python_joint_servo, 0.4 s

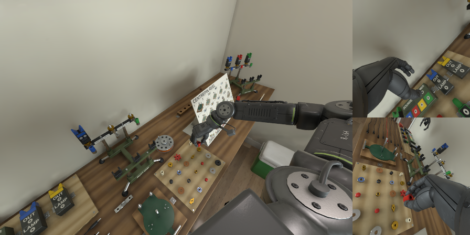R joints 74 89 -95 116 112 -47 -57, 381 -314 976, -1 0 -100, 36 93 -1, 9, tips 12 28 105, 21 50 105, 5 50 106, -9 36 47, -18 35 43. L joints 109 94 -116 122 60 -57 46, 444 409 1042, -1 0 -100, -99 -15 1, 44, tips 12 -11 105, 20 -67 105, 6 -68 105, -8 -34 55, -18 -33 50. Torso joints 801. Base. Head -30 43. Camera 123 -42 1477, 63 -37 -68, -51 -86 0
right.servo_j([1.292, 1.548, -1.650, 2.026, 1.962, -0.820, -0.997])
right.gripper.move(0.009)
right.move_thumb(0.012, 0.028, 0.105)
right.move_index(0.021, 0.050, 0.105)
right.move_middle(0.005, 0.050, 0.106)
right.move_ring(-0.009, 0.036, 0.047)
right.move_little(-0.018, 0.035, 0.043)
left.servo_j([1.897, 1.641, -2.023, 2.127, 1.040, -0.993, 0.798])
left.gripper.move(0.044)
left.move_thumb(0.012, -0.011, 0.105)
left.move_index(0.020, -0.067, 0.105)
left.move_middle(0.006, -0.068, 0.105)
left.move_ring(-0.008, -0.034, 0.055)
left.move_little(-0.018, -0.033, 0.050)
torso.move(0.801)
base.move(0.000, 0.000, 0.000)
head.move(-0.531, 0.752)

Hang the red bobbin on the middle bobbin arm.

right.servo_j([1.451, 1.222, -1.627, 2.063, 1.785, -0.861, -0.548])
right.gripper.move(0.000)
right.move_thumb(0.014, 0.040, 0.101)
right.move_index(0.019, 0.044, 0.103)
right.move_middle(0.005, 0.042, 0.102)
right.move_ring(-0.009, 0.035, 0.047)
left.servo_j([1.899, 1.642, -2.020, 2.127, 1.043, -0.995, 0.795])
torso.move(0.800)
head.move(-0.530, 0.752)
